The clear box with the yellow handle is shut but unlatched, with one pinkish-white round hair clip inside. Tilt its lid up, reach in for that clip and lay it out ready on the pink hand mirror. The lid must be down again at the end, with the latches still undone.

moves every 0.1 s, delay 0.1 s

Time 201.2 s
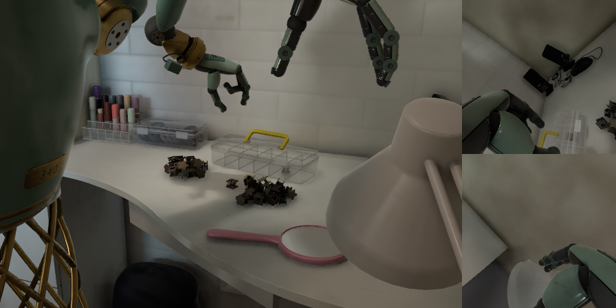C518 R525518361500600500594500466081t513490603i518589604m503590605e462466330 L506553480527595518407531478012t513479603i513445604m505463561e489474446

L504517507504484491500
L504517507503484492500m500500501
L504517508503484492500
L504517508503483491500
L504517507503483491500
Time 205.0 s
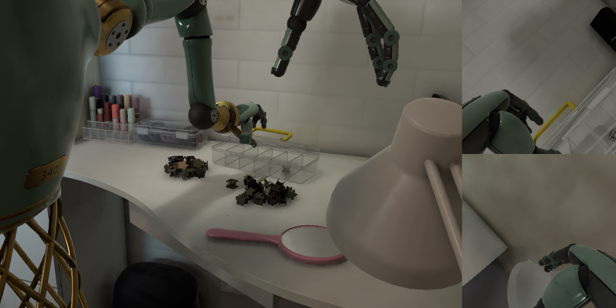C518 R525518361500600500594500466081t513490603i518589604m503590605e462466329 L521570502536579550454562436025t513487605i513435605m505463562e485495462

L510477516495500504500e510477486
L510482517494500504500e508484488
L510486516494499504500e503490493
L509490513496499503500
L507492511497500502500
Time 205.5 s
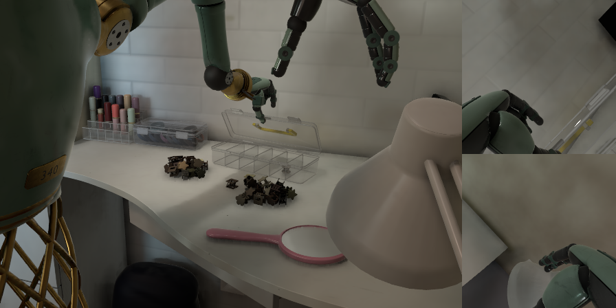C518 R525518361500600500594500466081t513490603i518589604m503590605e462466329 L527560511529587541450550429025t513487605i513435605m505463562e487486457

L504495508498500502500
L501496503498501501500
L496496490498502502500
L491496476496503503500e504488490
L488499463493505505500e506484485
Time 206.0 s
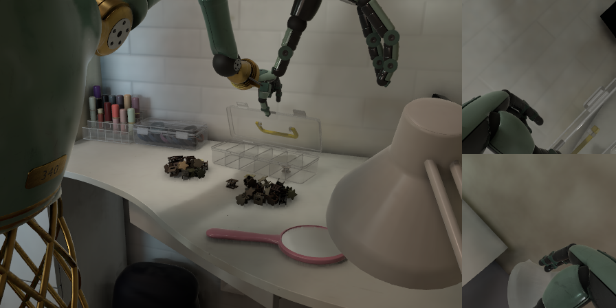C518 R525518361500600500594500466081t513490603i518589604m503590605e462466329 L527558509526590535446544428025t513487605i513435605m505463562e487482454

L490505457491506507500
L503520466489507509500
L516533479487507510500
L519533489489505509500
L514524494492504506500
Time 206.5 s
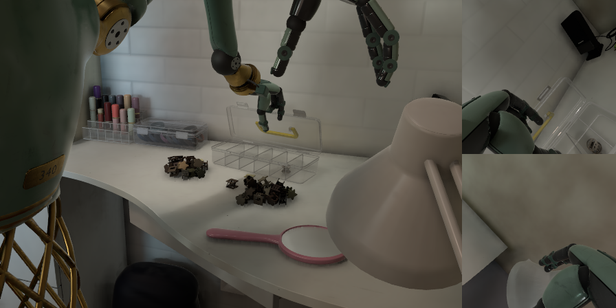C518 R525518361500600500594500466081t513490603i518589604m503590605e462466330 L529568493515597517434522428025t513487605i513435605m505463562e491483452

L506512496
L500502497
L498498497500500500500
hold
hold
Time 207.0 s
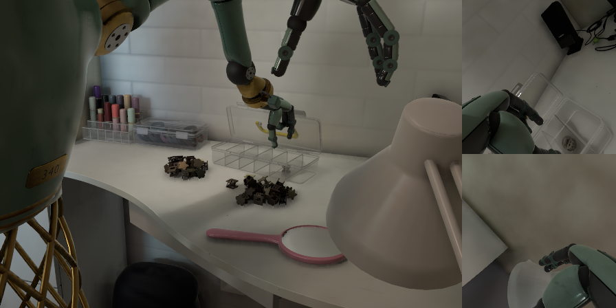C518 R525517361500600500594500466081t513490603i518589604m503590605e462466329 L532573492511599511431516429025t513487605i513435605m505463562e492485452

L502508503499500501500t500496500i500503500
L504516507498500502500t500493499i500505499
L504519507497500502500t500497500i500502500
L504518506497500502500
L503515505498500502500
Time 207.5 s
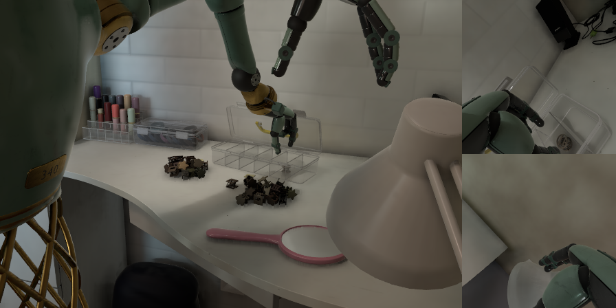C518 R525518361500600500594500466081t513490603i518589604m503590605e462466329 L535581495508599507431511428020t513483605i513438605m505463562e493494455

L501513504
L500511502
L500508501500500500500
L500507501
L499507500
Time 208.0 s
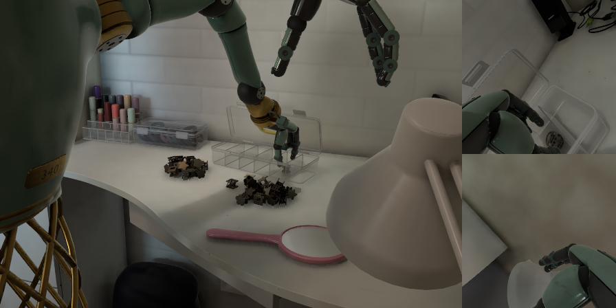C518 R525518361500600500594500466081t513490603i518589604m503590605e462466329 L536587497506600507431509428020t513483605i513437605m505463562e493501456

L498507500
L498506500
L498503500
hold
hold
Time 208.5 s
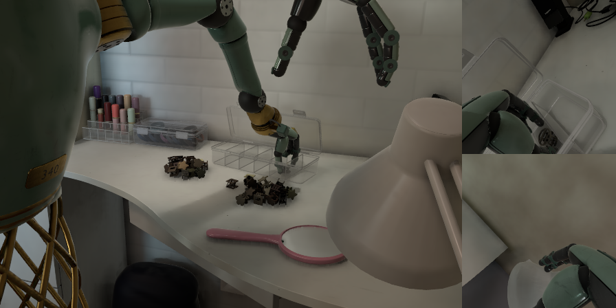C518 R525518361500600500594500466081t513490603i518589604m503590605e462466329 L536590497506600507431509428020t513483605i513437605m505463562e493504457

L498498498
hold
Lt500495500i500505500
hold
Lt500495500i500505500
Lt500495500i500505500
Lt500495500i500505500
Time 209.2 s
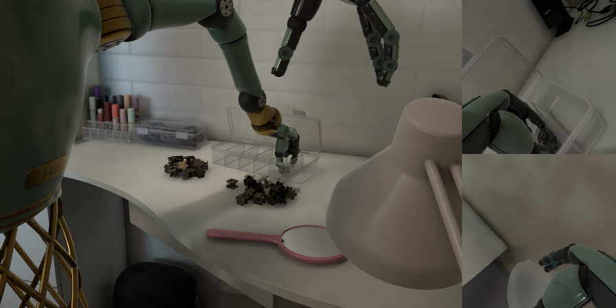C518 R525518361500600500594500466081t513490603i518589604m503590605e462466329 L536590497506600507431509428013t513478605i513443606m505463562e493504457

Lt500495500i500505500
Lt500497499i500503499
Lt500494498i500506498m500500498
Lt500495499i500505499m500500497
Lt500495499
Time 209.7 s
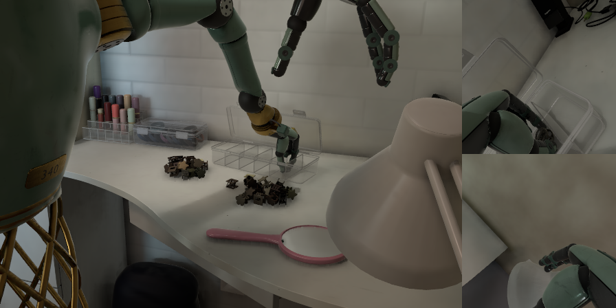C518 R525518361500600500594500466081t513490603i518589604m503590605e462466329 L536590497506600507431509428006t513474604i513447605m505463561e493504457

Lm500500497
hold
Lm500500498
hold
Li501505499
L497497498m500500499
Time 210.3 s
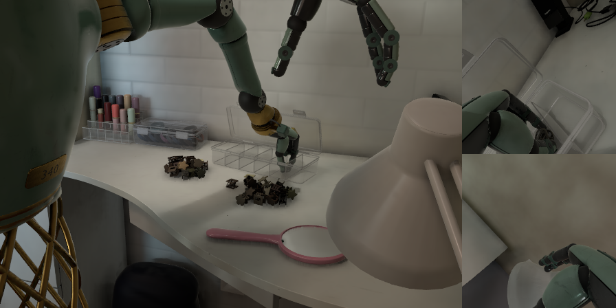C518 R525518361500600500594500466081t513490603i518589604m503590605e462466329 L536590497506600507431509428006t513474605i513447606m506463557e493504457

hold
Lt500495498
hold
Lt500494498
L498497499i500505498m500500499
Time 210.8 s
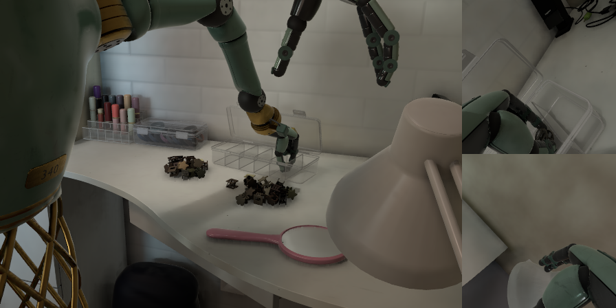C518 R525518361500600500594500466081t513490603i518589604m503590605e462466329 L536590497506600507431509428006t513474604i513447606m506463557e493503457

L498487498
L497476496
L493466489t501494499i501506499
L488461480500501500500t501493498i501507498m500500499
L489466468500504500500
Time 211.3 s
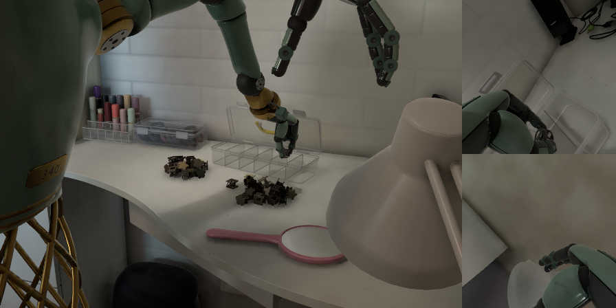C518 R525518361500600500594500466081t513490603i518589604m503590605e462466329 L534577493506600506430509429006t513474604i513448605m506463556e492489454

L493477458500508500500m500500499
L497489451500512501500i501506498
L501498448500514501500
L503501446499514500500
L503501446499514500500
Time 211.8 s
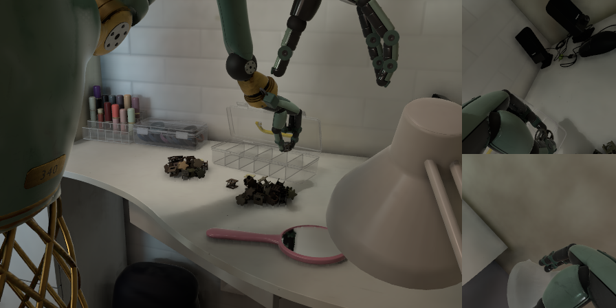C518 R525518361500600500594500466081t513490603i518589604m503590605e462466330 L533571467508600506417510444006t513474604i513448605m506463555e494478443

L502500445499515500500
L502500445499515500500
L502501445499515500500
L502502445499515501500
L502503446499514501500
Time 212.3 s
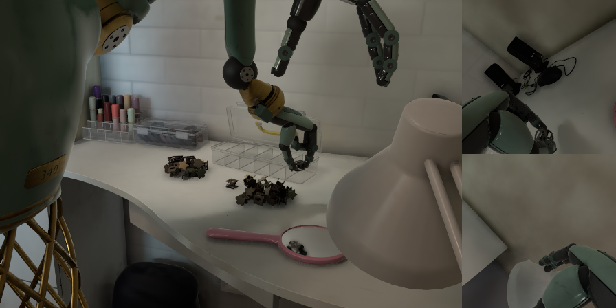C518 R525518361500600500594500466081t513490603i518589604m503590605e462466330 L534571439509600504406509468006t513474604i513448605m506463555e500476430

L502505448499513500500
L502513453499510500500
L502521460499506500500
L501522469
L499518478
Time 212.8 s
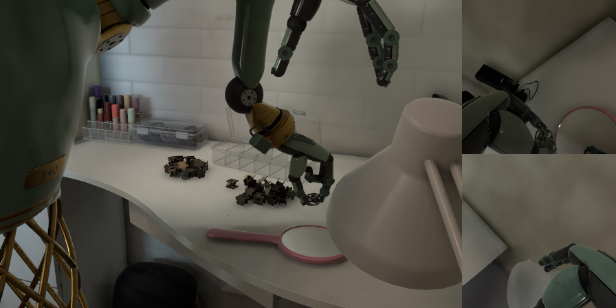C518 R525518361500600500594500466081t513490603i518589604m503590605e462466330 L536578416509600502402509482006t513474604i513448605m506463555e507483415

L498510488
hold
hold
L499500500
hold
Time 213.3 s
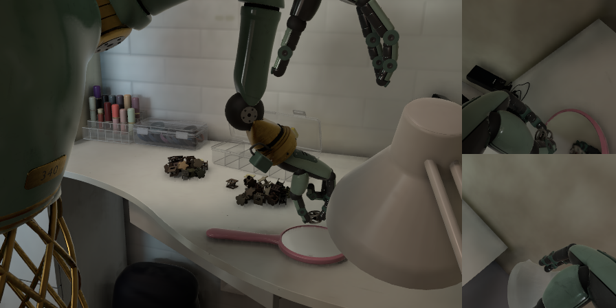C518 R525518361500600500594500466081t513490603i518589604m503590605e462466330 L536581413509600502402509482006t513474604i513448605m506463555e508486413

hold
L499504499
L498509499
L498510500
L498510500
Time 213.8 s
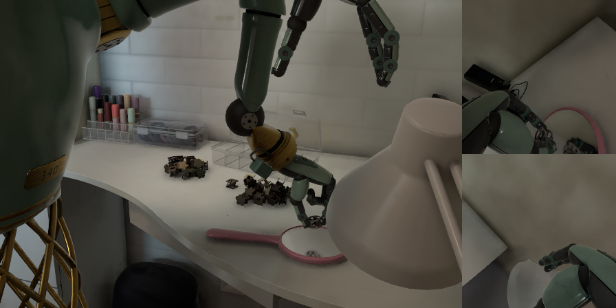C518 R525518361500600500594500466081t513490603i518589604m503590605e462466330 L536584413509600502402509482006t513474604i513448605m506463555e509489413

L499510500
L499508500
L499504499
L498501499
hold
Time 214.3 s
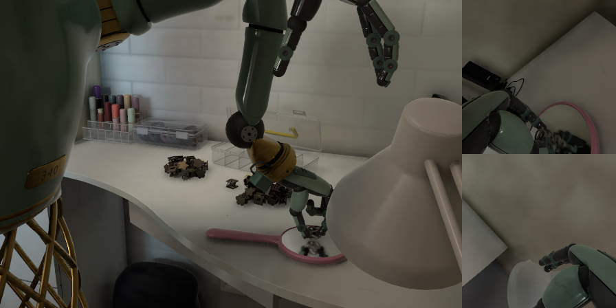C518 R525518361500600500594500466081t513490603i518589604m503590605e462466330 L536588413509600502402509482006t513474604i513448605m506463555e510493413

hold
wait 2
L500500500
L500501500
hold
hold
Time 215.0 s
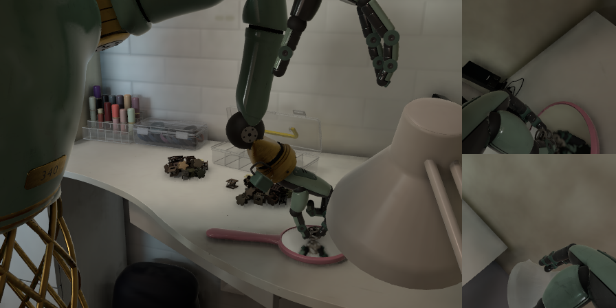C518 R525518361500600500594500466081t513490603i518589604m503590605e462466330 L536588413509600502402509482006t513474604i513448605m506463555e510493413

hold
Lt500497499i500503499
Lt501500500i500501500
Lt500501500i500498500
Lt500503500i500497500
Lt500504500i500496500
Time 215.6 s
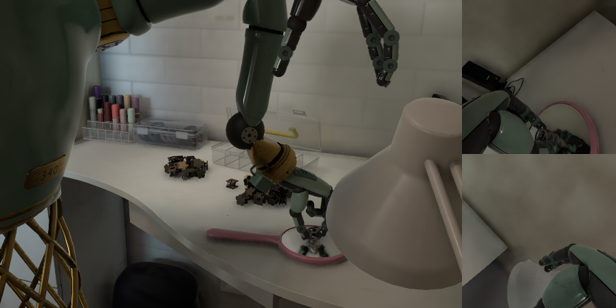C518 R525518361500600500594500466081t513490603i518589604m503590605e462466330 L536588413509600502402509482008t513475604i513446605m506463555e510493413

Lt500508500i500492500m500500502
Lt500508500i500492500m500500504
Lm500500505
Lm500500505
hold
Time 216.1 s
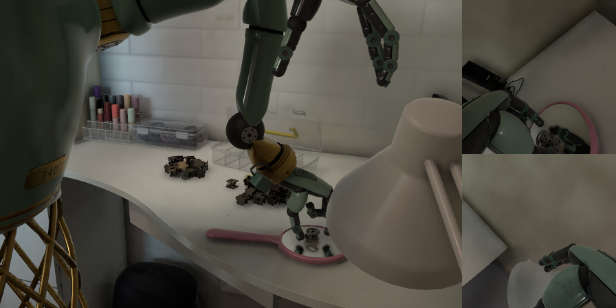C518 R525518361500600500594500466081t513490603i518589604m503590605e462466330 L536588413509600502402509482022t513484604i513437605m506463560e510493413

hold
Lm500500501
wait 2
L499492500
L499479500
L497470506501498499500
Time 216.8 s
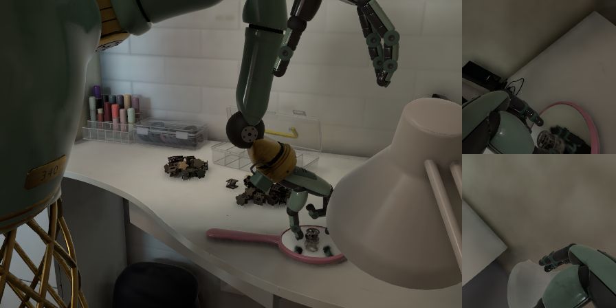C518 R525518361500600500594500466081t513490603i518589604m503590605e462466330 L536586413509600502402509482022t513485604i513437605m506463562e509489413

L494467516501495499500
L491471528501492499500
L488478540502489498500
L487483546502486497500
L487484548502485497500
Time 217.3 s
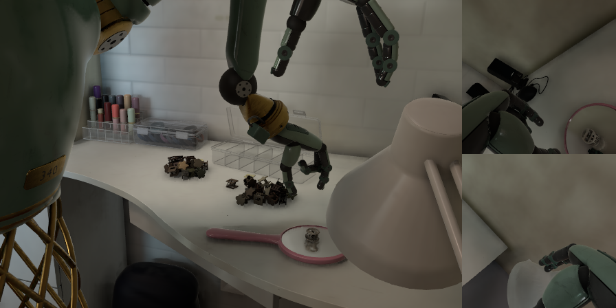C518 R525518361500600500594500466081t513490603i518589604m503590605e462466330 L532571428511599505406512469022t513485604i513437605m506463562e502476423

L487484548503486497500
L487484548503486497500
L486484548503485497500
L486484548503485497500
L487483548503486497500
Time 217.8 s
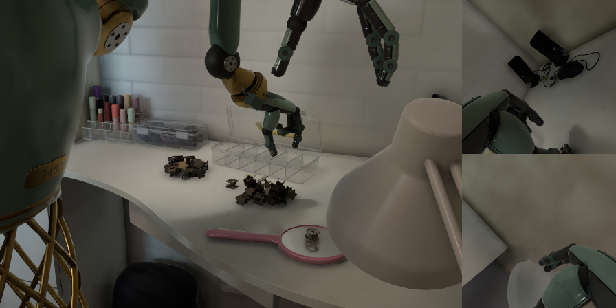C518 R525518361500600500594500466081t513490603i518589604m503590605e462466330 L526562454514598511418518445022t513485604i513437605m506463562e493470435

L487483549503486497500
L487483549503485497500
L487484549503485498500
L490485549503487498500e497502506
L494488550503489497500e504507506
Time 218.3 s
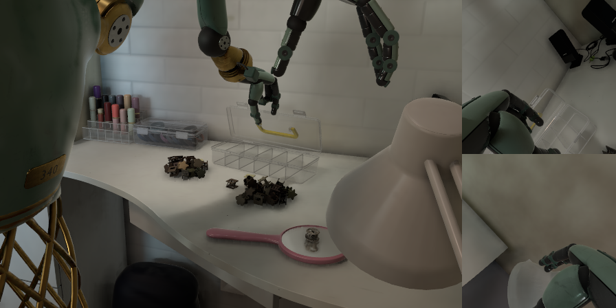C518 R525518361500600500594500466081t513490603i518589604m503590605e462466330 L520554483515597518438523425022t513485604i513437605m506463562e485467441

L502493551503491498500
L510499550503495499500
L513502543
L511503532502499499500
L507501519
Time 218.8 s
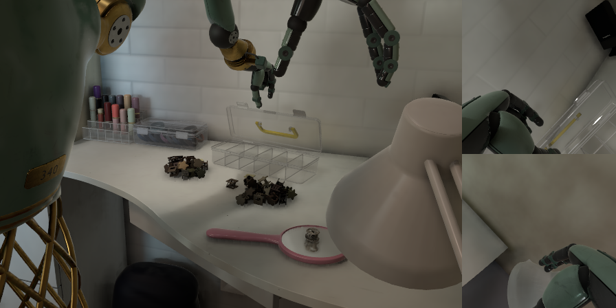C518 R525518361500600500594500466081t513490603i518589604m503590605e462466330 L524553506515597521444526421022t513485604i513437605m506463562e486475450

L503499507
hold
hold
hold
L500508503t500495500i500504500
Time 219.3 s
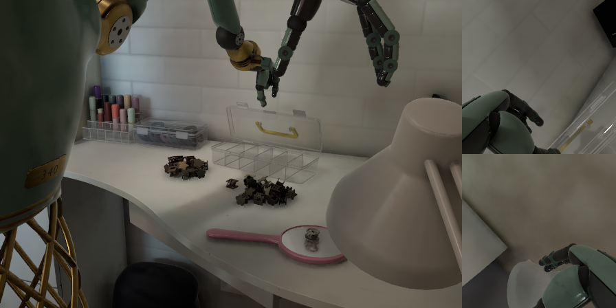C518 R525518361500600500594500466081t513490603i518589604m503590605e462466329 L526553509516596523445527421022t513485604i513437605m506463562e486477451

L501516504
L502518504501500499500t500499500i500501500
L500516501502500498500t500496499i500504499m500500499
L495512493503501497500t500499500i500502500m500500501
L491507487505501496500t500498500i500502500m499500500
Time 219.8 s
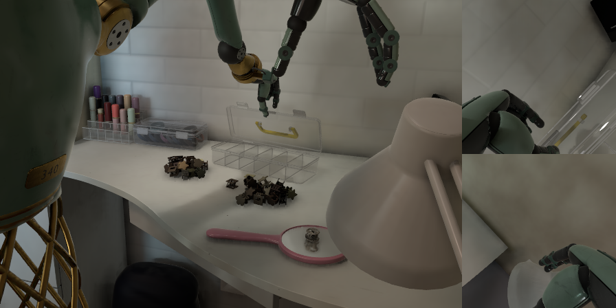C518 R525518361500600500594500466081t513490603i518589604m503590605e462466329 L527562511517596524445530422015t513480604i513441605m506463562e489483454

L489505485506500496500t500496499i500505499m500500498
L490505486506500496500t500500501i500501500m499500500
L493504492t500496500i500504500m500500499
Lt500502501i500497501m500500502
L498500499500500500500
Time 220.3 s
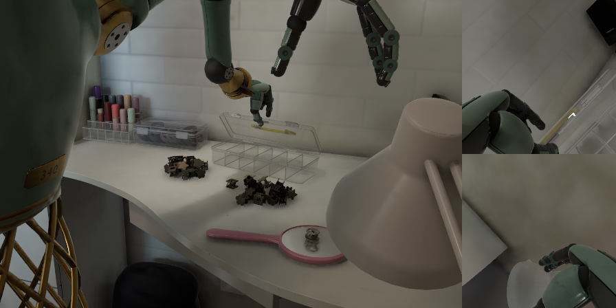C518 R525518361500600500594500466081t513490603i518589604m503590605e462466329 L523564505523592532447539425011t513477604i513444605m505463561e491485453

hold
L499499499
Lt500502500i500499500
L498503497503500498500t500508500i500493500
L496508495507500496500t500507500
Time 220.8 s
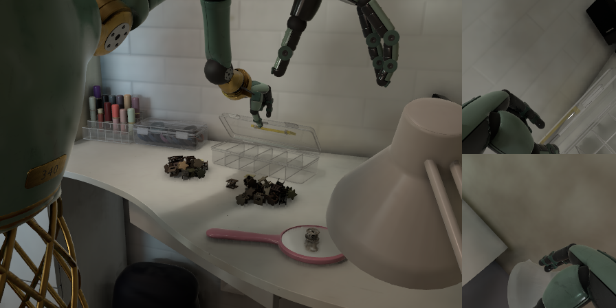C518 R525518361500600500594500466081t513490603i518589604m503590605e462466329 L523565505523592533447540425016t513480605i513441605m505463563e491486453

L493514492510500493500
L491518488512500491500
L490520488511500492500
L491520489509500493500
L493516492507500495500
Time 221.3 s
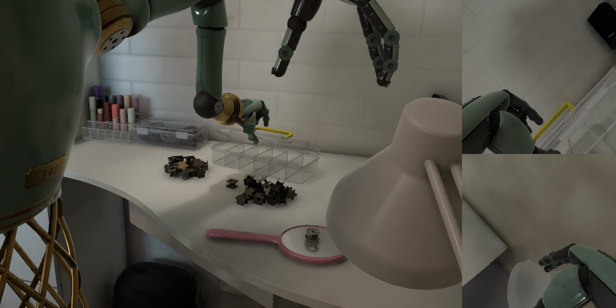C518 R525518361500600500594500466081t513490603i518589604m503590605e462466329 L520573501534580549454560434025t513487605i513434605m505463563e488501461

L495511495
L497507497
L498504498
L499502499
L499502500
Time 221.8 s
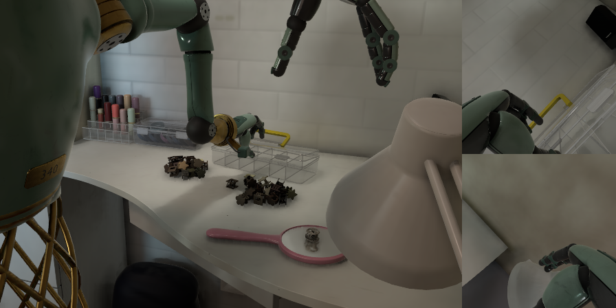C518 R525518361500600500594500466081t513490603i518589604m503590605e462466329 L519579499537577553456564437025t513487605i513434605m505463563e483507465

L498502500
L498502499500500499500
L499502499
L499501499
L499501499
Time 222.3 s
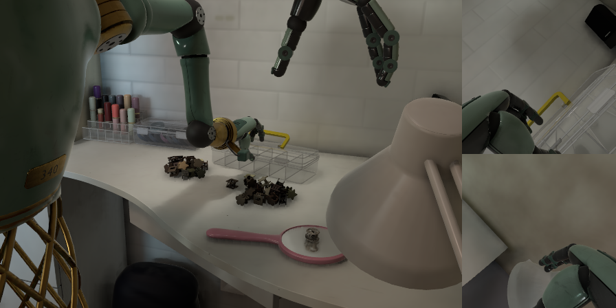C518 R525518361500600500594500466081t513490603i518589604m503590605e462466329 L519580499537577553456564437025t513487605i513434605m505463563e481509466

L499501499
hold
hold
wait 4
L498498499
hold
